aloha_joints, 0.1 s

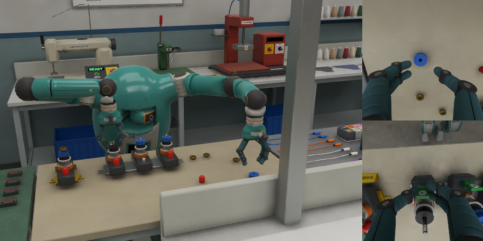R joints 124 76 -77 127 108 -88 -11, 400 -161 88, 0 0 -100, 1 100 0, 15, tips 0 -17 145, 12 15 146, -12 15 147. L joints 118 57 -79 46 -83 95 -75, 674 320 69, 0 0 -100, 0 -100 0, 45, tips 0 32 146, 12 -31 146, -12 -31 146. Torso joints 368. Base. Camera 1867 -319 688, -90 28 -33, 30 96 -1
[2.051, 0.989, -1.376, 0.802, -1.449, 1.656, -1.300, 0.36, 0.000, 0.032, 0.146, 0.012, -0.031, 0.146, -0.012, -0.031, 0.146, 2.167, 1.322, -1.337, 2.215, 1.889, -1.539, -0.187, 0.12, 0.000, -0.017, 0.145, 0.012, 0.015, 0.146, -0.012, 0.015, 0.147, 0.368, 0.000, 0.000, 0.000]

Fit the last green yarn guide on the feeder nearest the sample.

[2.041, 0.983, -1.378, 0.781, -1.456, 1.643, -1.317, 0.36, 0.000, 0.032, 0.146, 0.012, -0.031, 0.146, -0.012, -0.031, 0.146, 2.167, 1.322, -1.336, 2.215, 1.890, -1.539, -0.188, 0.00, 0.000, -0.002, 0.139, 0.012, 0.003, 0.142, -0.012, 0.002, 0.141, 0.368, 0.000, 0.000, 0.000]
